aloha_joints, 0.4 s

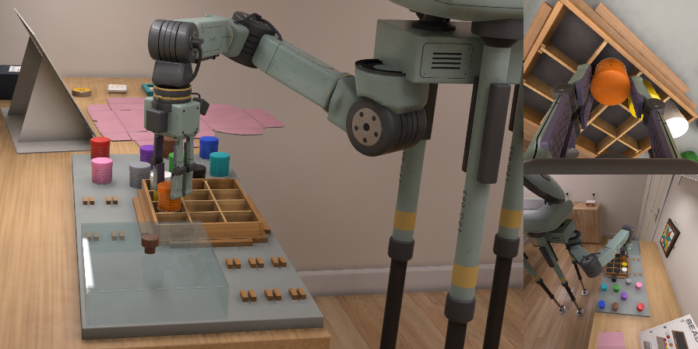R joints 60 105 -75 120 -70 95 -157, 621 22 94, 0 0 -100, 64 -77 0, 40. Torso joints 577. Base. Camera 816 1448 576, -23 -92 -30, -97 22 6
[1.042, 1.828, -1.312, 2.093, -1.216, 1.661, -2.732, 0.33, 0.577, 0.000, 0.000, 0.000]

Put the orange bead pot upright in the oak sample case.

[1.043, 1.806, -1.344, 2.114, -1.251, 1.639, -2.725, 0.26, 0.577, 0.000, 0.000, 0.000]
